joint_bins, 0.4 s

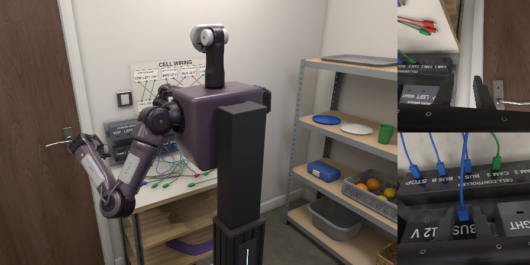R joints 86 5 -88 55 -67 -27 135, 698 -2 214, 52 -1 -86, 3 100 1, 28. L joints -14 32 35 121 -71 -30 60, 488 368 208, 74 -18 -64, 23 97 -1, 31. Torso joints 786. Base. Camera -787 538 792, 82 -45 -36, -49 -87 -2

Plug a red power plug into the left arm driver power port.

129 132 130 138 123 125 134 67 128 128 128 128 128 128 128 71 128 128 128 128
